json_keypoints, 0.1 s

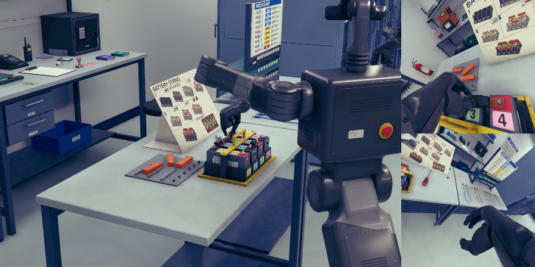R 370 -371 352, 1 0 -100, 99 17 1, 32, tips 15 24 124, 24 71 126, 6 70 125, -10 40 66, -22 39 60. L 506 196 121, 2 7 -100, -25 -96 -7, 0, tips 19 -35 124, 18 -55 125, 6 -45 63, -10 -43 56, -22 -42 51. Base. Camera -1399 940 792, 90 -30 -31, -31 -95 0
{"right": {"points": [369.0, -370.5, 472.5, 344.2, -374.9, 352.3, 395.2, -366.1, 352.6], "thumb": [14.7, 23.8, 124.2], "index": [24.1, 70.7, 125.6], "middle": [6.0, 70.4, 125.5], "ring": [-9.6, 40.1, 65.7], "little": [-21.5, 38.9, 59.6]}, "left": {"points": [502.8, 188.0, 240.6, 503.0, 186.6, 120.1, 508.1, 205.9, 121.6], "thumb": [18.6, -35.5, 123.9], "index": [18.0, -54.8, 125.5], "middle": [6.2, -45.0, 62.7], "ring": [-10.5, -42.6, 55.8], "little": [-22.1, -41.8, 50.9]}, "base": [0.0, 0.0, 0.000]}

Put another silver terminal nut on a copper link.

{"right": {"points": [369.2, -370.5, 472.5, 344.3, -374.9, 352.3, 395.4, -366.0, 352.6], "thumb": [14.8, 23.8, 124.8], "index": [24.1, 70.9, 125.7], "middle": [5.9, 70.3, 125.4], "ring": [-10.4, 40.2, 65.7], "little": [-21.2, 39.0, 59.1]}, "left": {"points": [502.3, 189.3, 239.7, 501.9, 187.0, 119.3, 508.3, 205.9, 120.6], "thumb": [18.9, -51.8, 117.9], "index": [19.6, -38.8, 118.5], "ring": [-10.7, -42.9, 55.5], "little": [-21.7, -41.8, 50.9]}, "base": [-0.1, -0.2, 0.000]}
